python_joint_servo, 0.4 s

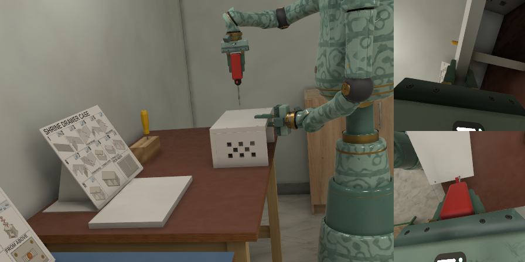R joints 68 51 -70 104 115 -116 3, 441 -263 1123, 1 0 -100, 100 -6 1, 42. L joints 2 5 -62 72 -97 -53 46, 362 -52 939, 94 -35 0, 0 0 -100, 17. Torso joints 507. Base. Camera 298 1729 1297, 17 -96 -21, -98 -15 -11
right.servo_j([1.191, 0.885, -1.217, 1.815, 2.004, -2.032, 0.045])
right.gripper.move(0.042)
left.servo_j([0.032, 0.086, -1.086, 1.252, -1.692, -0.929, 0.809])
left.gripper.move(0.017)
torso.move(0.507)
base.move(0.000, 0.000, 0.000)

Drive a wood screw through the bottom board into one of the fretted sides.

right.servo_j([1.171, 0.880, -1.218, 1.793, 1.985, -2.019, 0.024])
right.gripper.move(0.032)
left.servo_j([0.028, 0.083, -1.078, 1.255, -1.676, -0.912, 0.784])
left.gripper.move(0.000)
